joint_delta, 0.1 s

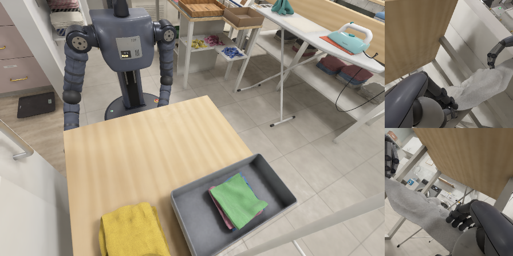R joints 4 25 -1 58 136 -55 -121, 537 -293 447, 62 49 -61, 48 38 79, 58, tips 15 10 124, 21 84 126, 4 83 125, -12 83 122, -28 85 109. L joints 0 2 -29 78 -45 16 45, 508 -69 473, 60 -51 -62, -47 40 -79, 0, tips 15 -40 125, 22 -50 126, 4 -49 126, -12 -47 122, -28 -49 109. Torso joints 428. Base. Camera 1082 -160 1389, -52 36 -77, 44 89 12

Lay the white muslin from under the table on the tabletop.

R481512494524517510499492t500504500i500496500m500495500r500495500l500495500 L500501499499500499501501t505458475i496524488m501514492r500499500l500500500 B500500500
